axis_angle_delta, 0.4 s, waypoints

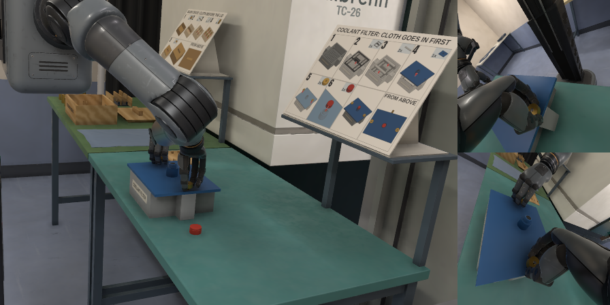R 408 -44 904, -1 -1 -100, 60 80 -1, 20, tips 16 28 123, 25 63 124, 6 66 125, -14 59 121. L 408 193 902, 1 0 -100, 62 79 0, 20, tips 18 -28 123, 25 -63 124, 6 -66 124, -14 -62 121. Base. Camera -105 -1200 1366, 46 84 -28, 89 -45 10

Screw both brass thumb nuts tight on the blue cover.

right position: 0.3 0.1 0.1; rotation: 0.00 -0.02 -1.00 49.8; gripper: 0.5; thumb: 0.5 3.4 -1.4; index: -0.1 -1.8 -0.7; middle: 0.0 -1.3 -0.5; ring: 0.0 0.0 0.0
left position: 0.2 -0.4 0.1; rotation: 0.00 0.00 -1.00 49.7; gripper: 0.5; thumb: 0.3 -3.1 -1.2; index: -0.1 1.5 -0.5; middle: 0.0 1.0 -0.4; ring: 0.0 0.0 0.0
base: 0.0 0.0 0.0
